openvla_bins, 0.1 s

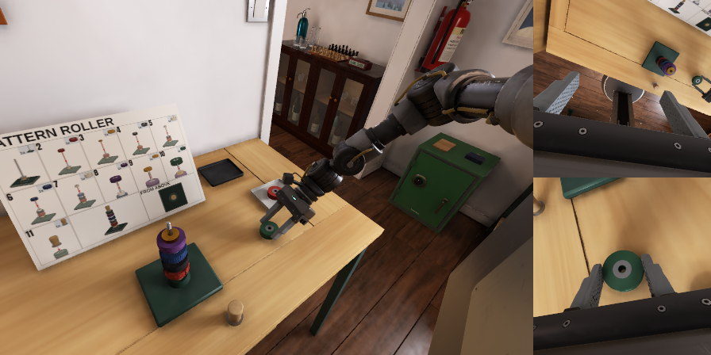R 10 140 720, -71 70 8, -50 -58 65, 51. L -330 -87 164, -11 78 62, 64 -42 64, 110. Camera 582, 11 -78 -62

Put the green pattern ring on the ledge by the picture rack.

128 129 129 128 128 128 97 128 128 128 128 128 128 255
